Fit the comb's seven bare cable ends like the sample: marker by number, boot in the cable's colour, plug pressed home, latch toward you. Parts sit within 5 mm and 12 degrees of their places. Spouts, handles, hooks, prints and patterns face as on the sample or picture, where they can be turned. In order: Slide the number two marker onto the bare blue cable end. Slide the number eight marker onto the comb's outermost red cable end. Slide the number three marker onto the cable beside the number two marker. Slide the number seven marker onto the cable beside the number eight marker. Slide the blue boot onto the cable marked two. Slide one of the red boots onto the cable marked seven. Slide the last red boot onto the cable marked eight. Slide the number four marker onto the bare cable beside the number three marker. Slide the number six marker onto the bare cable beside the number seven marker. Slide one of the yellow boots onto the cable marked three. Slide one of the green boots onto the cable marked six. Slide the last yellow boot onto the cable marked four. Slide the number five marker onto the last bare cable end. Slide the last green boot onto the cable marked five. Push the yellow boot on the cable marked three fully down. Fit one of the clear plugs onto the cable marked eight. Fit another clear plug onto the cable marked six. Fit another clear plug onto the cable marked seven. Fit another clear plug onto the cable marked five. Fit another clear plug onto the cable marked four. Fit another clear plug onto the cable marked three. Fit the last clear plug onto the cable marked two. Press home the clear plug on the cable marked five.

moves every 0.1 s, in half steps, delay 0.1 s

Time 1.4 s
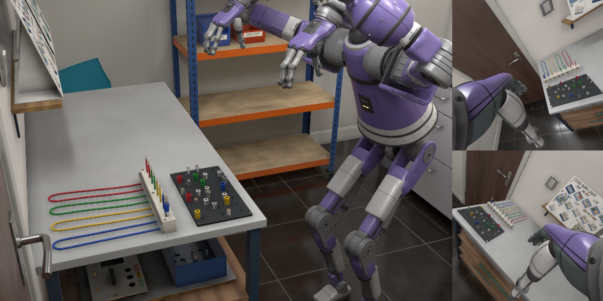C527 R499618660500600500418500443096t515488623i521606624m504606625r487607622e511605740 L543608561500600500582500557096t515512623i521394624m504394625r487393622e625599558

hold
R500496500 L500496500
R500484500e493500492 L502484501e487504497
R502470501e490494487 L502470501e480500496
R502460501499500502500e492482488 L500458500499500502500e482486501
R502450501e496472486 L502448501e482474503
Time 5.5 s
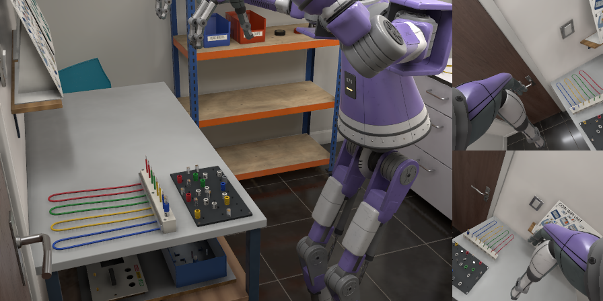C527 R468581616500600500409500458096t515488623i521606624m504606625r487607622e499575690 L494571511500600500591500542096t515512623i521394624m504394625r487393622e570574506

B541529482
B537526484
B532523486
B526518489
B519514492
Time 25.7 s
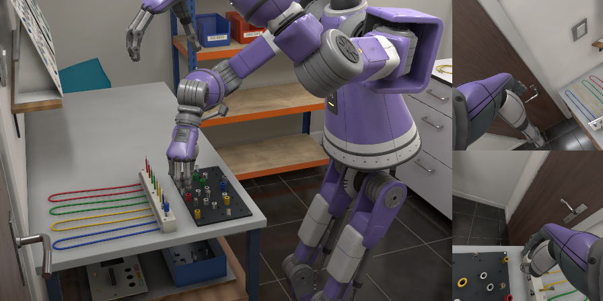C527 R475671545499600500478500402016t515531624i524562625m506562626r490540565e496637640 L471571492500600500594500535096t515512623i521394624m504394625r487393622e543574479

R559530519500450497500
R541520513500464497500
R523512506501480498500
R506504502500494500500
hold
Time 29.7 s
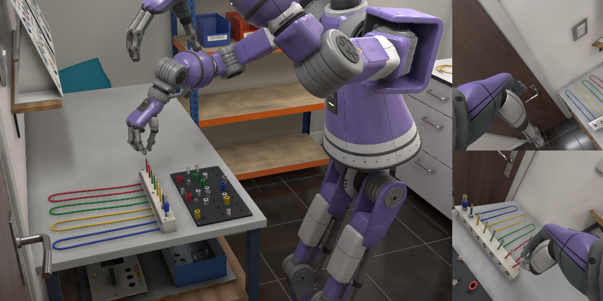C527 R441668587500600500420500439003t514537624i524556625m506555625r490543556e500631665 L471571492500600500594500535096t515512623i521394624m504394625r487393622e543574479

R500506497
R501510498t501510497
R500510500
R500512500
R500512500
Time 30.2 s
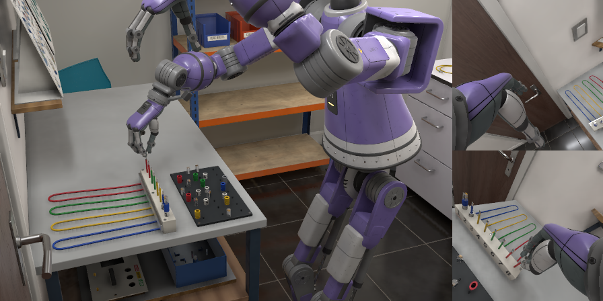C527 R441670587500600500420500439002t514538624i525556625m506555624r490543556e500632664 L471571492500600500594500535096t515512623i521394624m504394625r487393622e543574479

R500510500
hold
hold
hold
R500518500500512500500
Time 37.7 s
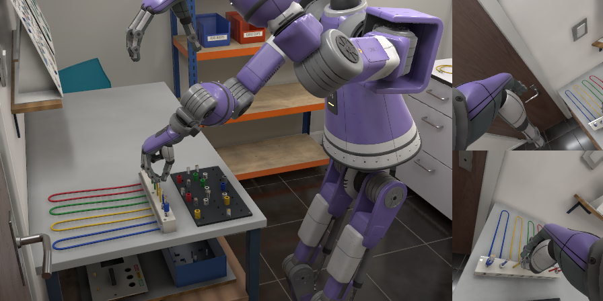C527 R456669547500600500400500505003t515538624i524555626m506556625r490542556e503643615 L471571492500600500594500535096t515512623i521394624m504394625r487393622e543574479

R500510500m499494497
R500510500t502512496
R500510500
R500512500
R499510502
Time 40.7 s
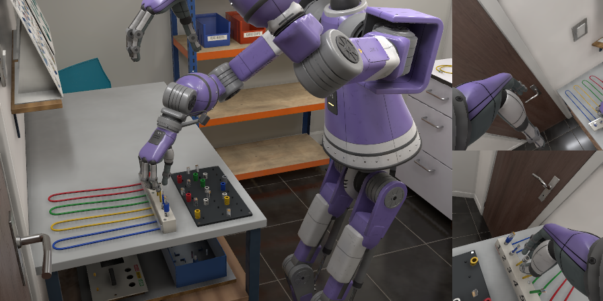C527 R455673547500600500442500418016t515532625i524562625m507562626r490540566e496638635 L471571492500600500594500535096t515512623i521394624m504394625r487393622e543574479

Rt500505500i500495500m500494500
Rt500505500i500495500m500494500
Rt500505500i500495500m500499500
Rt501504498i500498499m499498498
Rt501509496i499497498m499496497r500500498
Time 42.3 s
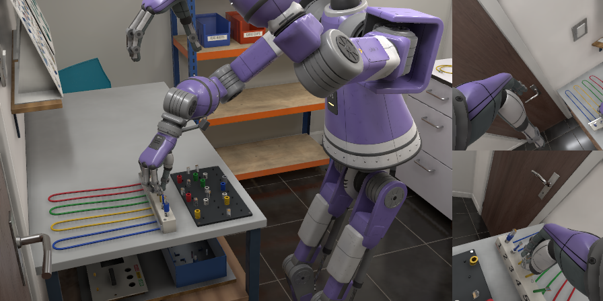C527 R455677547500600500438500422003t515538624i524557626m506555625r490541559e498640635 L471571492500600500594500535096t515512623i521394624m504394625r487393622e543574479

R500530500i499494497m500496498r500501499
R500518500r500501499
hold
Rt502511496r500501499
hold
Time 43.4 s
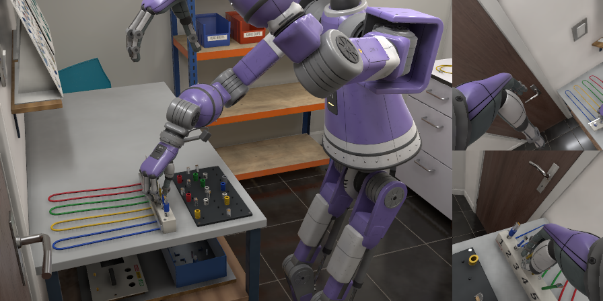C527 R455684547500600500432500427005t514537624i524558625m506556625r490542556e500642634 L471571492500600500594500535096t515512623i521394624m504394625r487393622e543574479

R499464502t500496500i500504500m500504500
R503438503
R511424512500504500500t501497500i500502500m500503500r500499504
R538448533500520500500r500498506
R563488556501538498500r500498506
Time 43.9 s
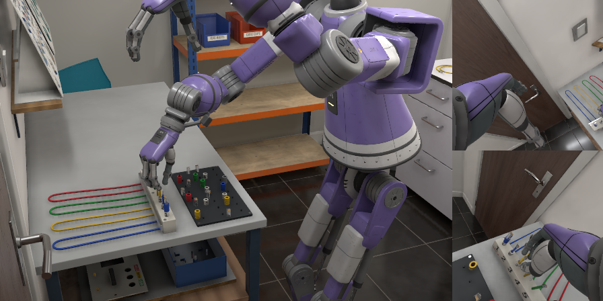C527 R456671548499600499431499428014t514532624i524562625m506561625r490542557e497639635 L471571492500600500594500535096t515512623i521394624m504394625r487393622e543574479

R574514568501548498500r500499505e542534544
R571528565500548500500r500500504e547534541
R571536562501548498500
R566538558501546498500
R550528546501534498500
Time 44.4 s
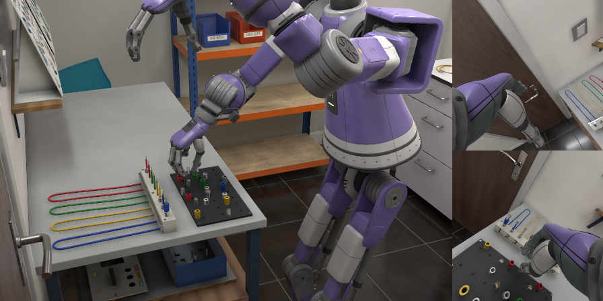C527 R475674565500600499408500462015t515532624i524562625m506562625r490540565e509648646 L471571492500600501594500535096t515512623i521394624m504394625r487393622e543574479

R536520532501524498500
R516512515
R506506505
hold
R500502500502500501500
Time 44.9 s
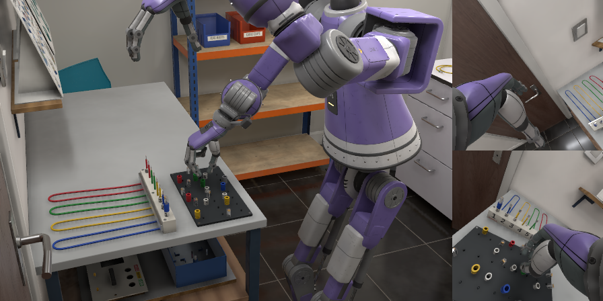C527 R482678572500600500402500480015t515532624i524562625m506562625r490540566e516652650 L471571492500600500594500535096t515512623i521394624m504394625r487393622e543574479

hold
hold
R504516498
R508532496
R510546498
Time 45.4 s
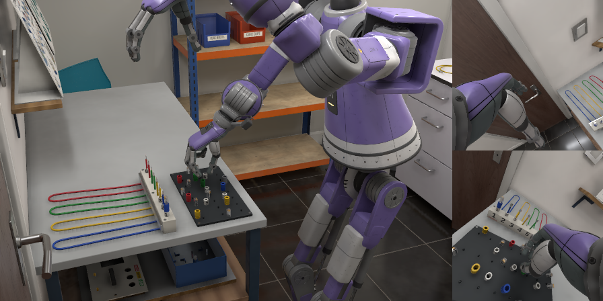C527 R483680572500600500402500480015t515532624i524562625m506562625r490540566e516652650 L471571492500600500594500535096t515512623i521394624m504394625r487393622e543574479

R507548498
R506542499
R503528500t500502500i500498500m500497500e503500505
Rt500504500i500496500m500495500
R500504500
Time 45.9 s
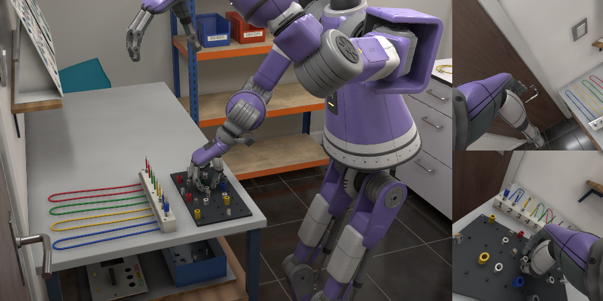C527 R484690572500600500402500480015t515532624i524562625m506562625r490540566e520654651 L471571492500600500594500535096t515512623i521394624m504394625r487393622e543574479

Rt500504500i500496500m500495500
Rt500504500i500496500m500495500
Ri499496500m500495500
Rt501500500i499499500m500499500
Rt501505498i499499499m500498498
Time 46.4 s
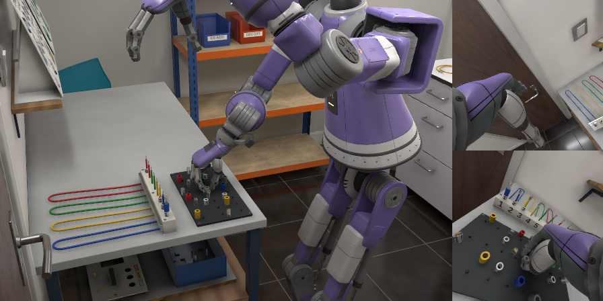C527 R484691572500600500402500480005t515536625i524556625m506555626r490540566e520654651 L471571492500600500594500535096t515512623i521394624m504394625r487393622e543574479

Rt501510497i499497499m500497498r500500497
hold
R500496500t500508498i499496499r500500497
R500482500i499495498m500496498r500500497
R497464500500496500500
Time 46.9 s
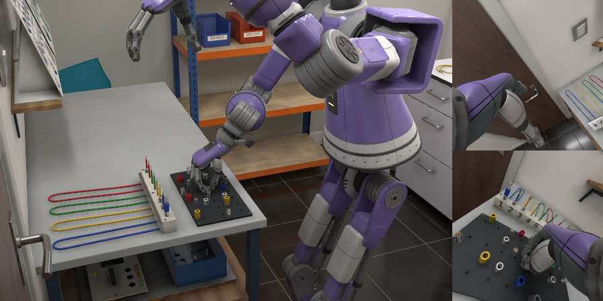C527 R485691572500600500402500480004t515538624i524557626m506555626r490540563e520654651 L471571492500600500594500535096t515512623i521394624m504394625r487393622e543574479

R482442503500480500500r500500497
R462428508500464500500
R436436512500454497500r500501497
R418452516501450498500
R405460519500448500500
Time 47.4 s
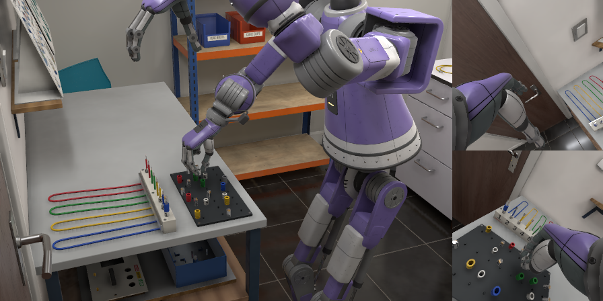C527 R477676573500600500409500458003t515537624i524556625m506555625r490540559e511646656 L471571492500600500594500535096t515512623i521394624m504394625r487393622e543574479

R405468519498450499500i499496499r500501498
R400476519498450499500
R405488519497456500500
R423494515499466502500
R450500511499478502500
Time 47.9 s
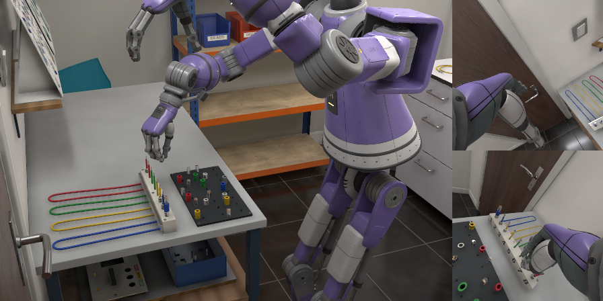C527 R451669577501600500438501422004t515537624i524556626m506555625r490542556e499631662 L471571492500600500594500535096t515512623i521394624m504394625r487393622e543574479

R478502505
hold
R500500500
R500500500500500500500
hold
R500502500t500509497r500501500
R500504500t500511496i499495498m500495498
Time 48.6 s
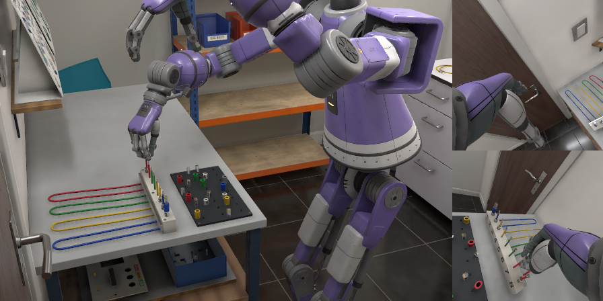C527 R444669579500600500446500416004t515537624i524556626m506555625r490542556e497629661 L471571492500600500594500535096t515512623i521394624m504394625r487393622e543574479

R500508500
R498508499i499494498
R498510499m499494497
R500512500
R502512501
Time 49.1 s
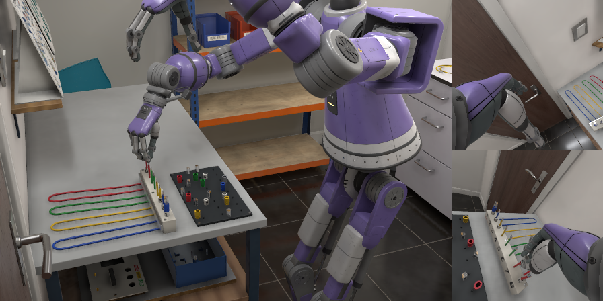C527 R444670579500600500446500416003t515538624i524556625m507555626r490543556e497630661 L471571492500600500594500535096t515512623i521394624m504394625r487393622e543574479

R502510501
R500506500
hold
hold
R500518500e500500500
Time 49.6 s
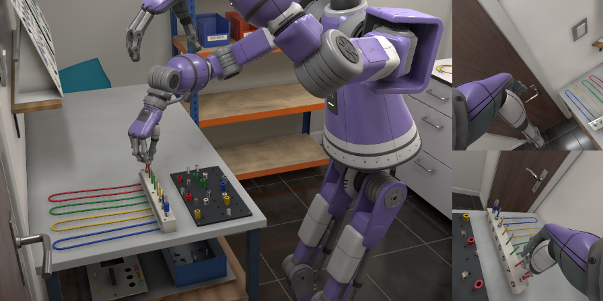C527 R444672579500600500446500416002t514538624i524556625m506554625r490543556e498630661 L471571492500600500594500535096t515512623i521394624m504394625r487393622e543574479

R500534500
R500546500500502500500
R500552500
R502544501501502498500m500496499
R500532500
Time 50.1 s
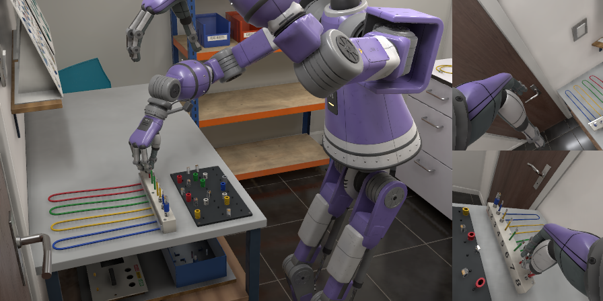C527 R444680579500600500445500416002t514538624i524556625m506554625r490543556e499633660 L471571492500600500594500535096t515512623i521394624m504394625r487393622e543574479

R500520500
hold
hold
hold
R502504501t500505499i499498499m500498499
Rt500501500i500501500m500500501
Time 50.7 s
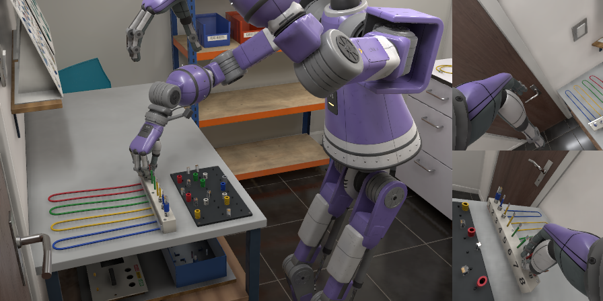C527 R444684579500600500445500417002t514538624i524556625m506554625r490543556e500634660 L471571492500600500594500535096t515512623i521394624m504394625r487393622e543574479

R500500500t500499500m500501500
R500496500t500498500i500501500m500502500
R500482500t500498500i500502500m500503500
R500462500t500497500i500503500m500503500
R506438499t500496500i500505500m500507499r500499504
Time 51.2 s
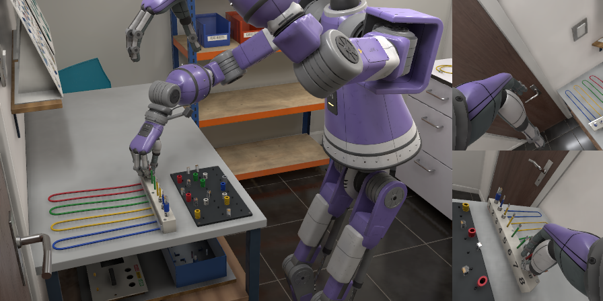C527 R444682579501600500445500417007t514535624i524558625m506557626r490543556e499633660 L471571492500600500594500535096t515512623i521394624m504394625r487393622e543574479

R517426498t501497500m500505499r500498506
R552448493500504500500i500502500r500497507
R586484489500506500500r500499505
R600508488500506500500r500500504
R600518488500508500500
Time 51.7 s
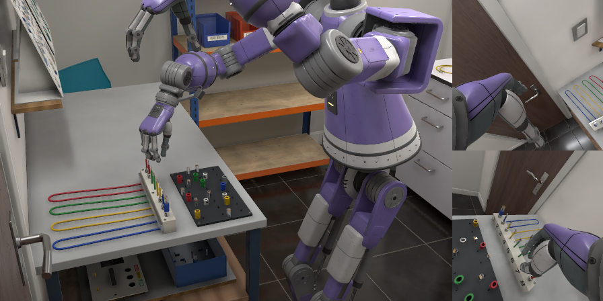C527 R455669578500600500443500418016t515532624i524562625m506562625r490540563e500631664 L470571492500600501594500535096t515512623i521394624m504394625r487393622e543574479

R601524486500508500500m501500500r500500502
R598524487501506498500
R595524487501506498500
R594524489498506499500
R570516490498506499500e525522497
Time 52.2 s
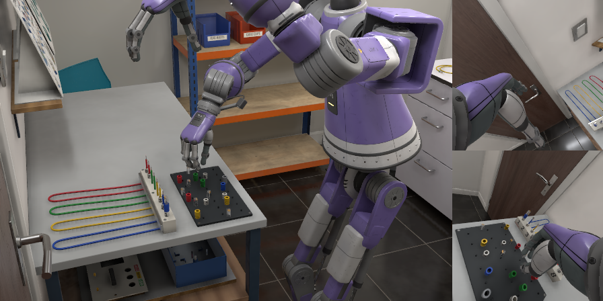C527 R482675575500600500437500422016t515532624i524562625m507562625r490541566e510639667 L471571492500600500594500535096t515512623i521394624m504394625r487393622e543574479

R549512493
R524506496
hold
hold
hold
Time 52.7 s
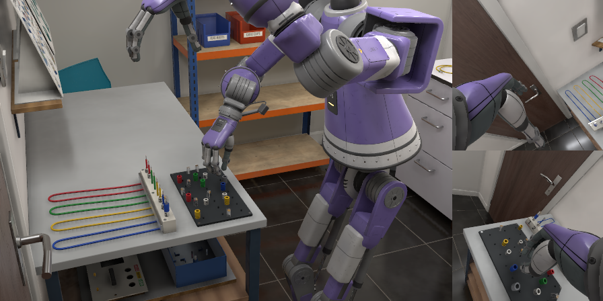C527 R493677573500600500435500424016t515532624i524562625m507562625r490541566e514643666 L471571492500600500594500535096t515512623i521394624m504394625r487393622e543574479

R503516503
R507534503
R510546503
R507550503
R506540502
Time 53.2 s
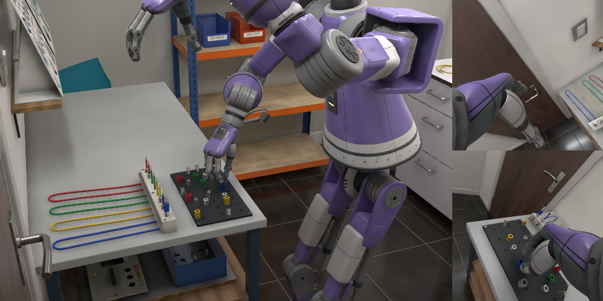C527 R495685574500600500435500424016t515532624i524562625m507562625r490541566e517644667 L471571492500600500594500535096t515512623i521394624m504394625r487393622e543574479

R504526501
R500514500
hold
hold
Rt500502500i500497500m500498500
Rt500504500i500495500m500496500
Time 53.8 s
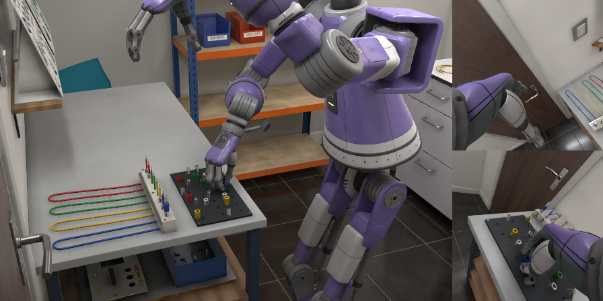C527 R495690574500600500435500424016t515532624i524562625m507562625r490541566e519646668 L471571492500600500594500535096t515512623i521394624m504394625r487393622e543574479

Rt500504500i500495500m500496500
Rt500504500i500494500m500496500
Rt500504500i500494500m500496500
Rt500499500i500497500m500495500
Rt501504499i499498499m499499500r500500499
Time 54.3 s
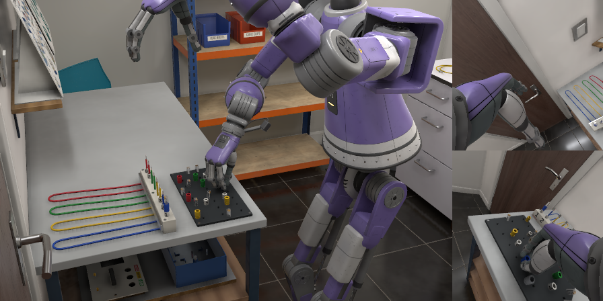C527 R495690574500600500435500424007t515535625i524556626m507558625r490541566e519646668 L471571492500600500594500535096t515512623i521394624m504394625r487393622e543574479

Rt501509497i498497498m499498498r500500497
R500498500t501511496
R500484500t501511497i499495498m500496498r500500497
R498464499t501509498r500500497
R487442487t501508498i499494498
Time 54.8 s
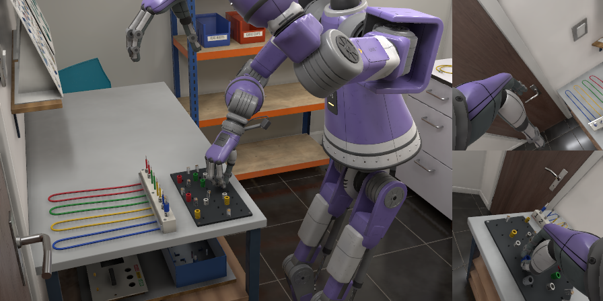C527 R495688574500600500435500424005t515537624i524556626m506558625r490541563e519645668 L471571492500600500594500535096t515512623i521394624m504394625r487393622e543574479

R472432475r500500497
R453442457
R436460443r500501497
R429468435
R429474435e451486424
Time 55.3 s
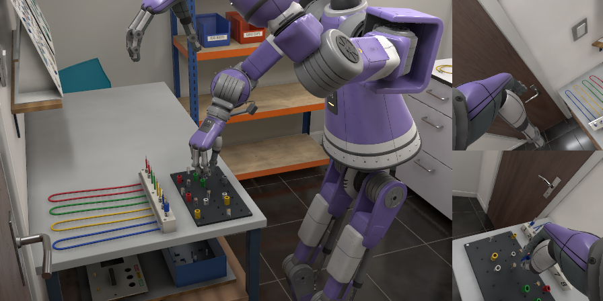C527 R484673563500600500435500424005t515537624i524556626m506557625r490541558e509644657 L471571492500600500594500535096t515512623i521394624m504394625r487393622e543574479

R426474432r500501498e452480425
R428478434
R429484435
R432492438
R447498452
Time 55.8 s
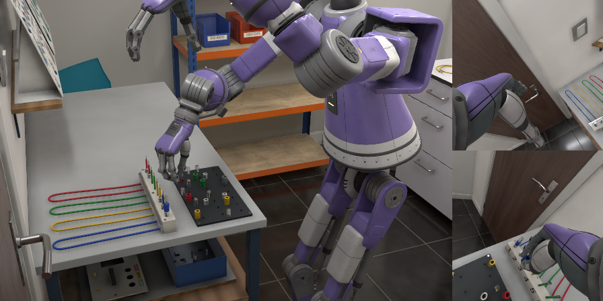C527 R465668545501600500435501424005t515537624i524556626m506557625r490542556e498639636 L471571492500600500594500535096t515512623i521394624m504394625r487393622e543574479

R464502468500502503500
R483502486
R495500496
hold
hold
R501506498t501510497i499494498m500495498r500501500
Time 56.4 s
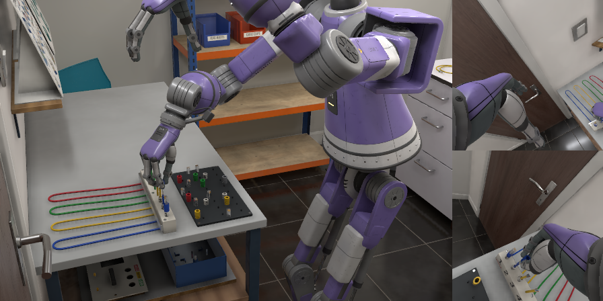C527 R458667539500600500435500424005t515537624i524556626m506557625r490542556e495637627 L471571492500600500594500535096t515512623i521394624m504394625r487393622e543574479

R500508497t501516494i498491497m500492496
R500510497t501517494
R501510498m499492496
R500512500
R500512500
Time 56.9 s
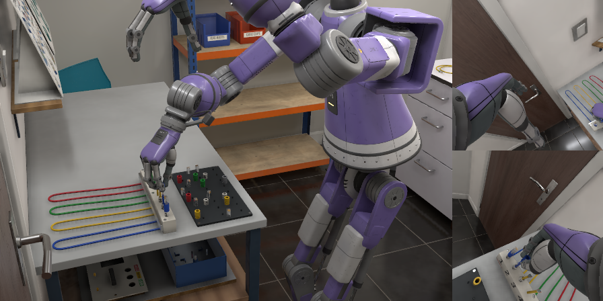C527 R458669538500600500435500424004t514537624i524555626m507557625r490543556e496637627 L471571492500600500594500535096t515512623i521394624m504394625r487393622e543574479

R500510500
hold
hold
hold
R500516500
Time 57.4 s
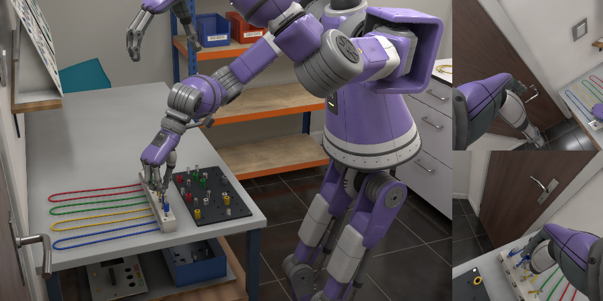C527 R458671538500600500435500424004t514537624i524555626m506557625r490543556e496638627 L471571492500600500594500535096t515512623i521394624m504394625r487393622e543574479

R500528500
R500538500
R500540500t503517494
R500534500
R500524500
